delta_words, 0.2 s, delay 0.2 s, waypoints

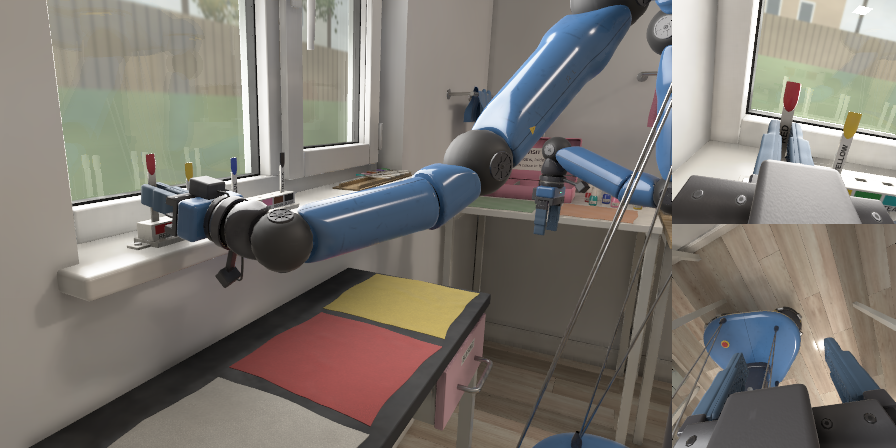R 607 317 1316, -4 100 -3, 69 5 72, 87. L -256 112 660, -86 -17 49, 50 0 87, 11. Base. Camera 1163, 0 23 97, 100 0 0

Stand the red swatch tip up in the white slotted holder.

R right 0 tipaway 0 L right 1 down 9 tipright 1 close 2 B500500500
